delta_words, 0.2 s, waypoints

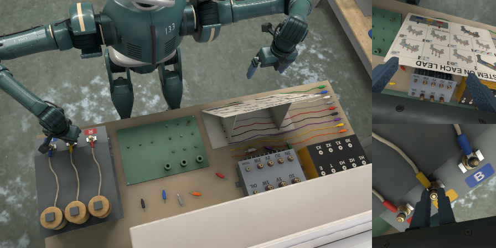R -318 1073 362, 1 100 0, -98 1 20, 12. L 366 806 543, 0 100 0, 97 0 25, 110. Base. Camera 1987, 11 92 38, 99 -11 0

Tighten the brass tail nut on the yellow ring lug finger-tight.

R right 0 cw 29 close 6 L right 0
